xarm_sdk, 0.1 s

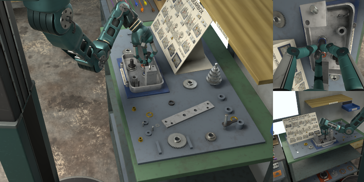R 348 370 973, 20 -9 -98, -91 35 -22, 9, tips 0 -12 151, 11 6 151, -12 7 151. Base. Camera 385 -923 1941, -5 75 -66, 100 6 -1
arm.set_servo_cartesian([347.6, 369.6, 973.5, -167.4, -0.7, -111.2])
arm.set_gripper_position(54)
arm.move_thumb(0.0, -11.8, 150.9)
arm.move_index(11.2, 6.5, 151.5)
arm.move_middle(-12.5, 7.2, 150.5)
base.move(0.0, 0.0, 0.0)

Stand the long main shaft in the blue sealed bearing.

arm.set_servo_cartesian([347.3, 368.6, 973.3, -167.4, -0.6, -111.3])
arm.set_gripper_position(156)
arm.move_thumb(0.0, 10.2, 136.3)
arm.move_index(-18.3, -9.5, 128.0)
arm.move_middle(15.0, -8.8, 128.6)
base.move(0.1, 0.0, 0.0)
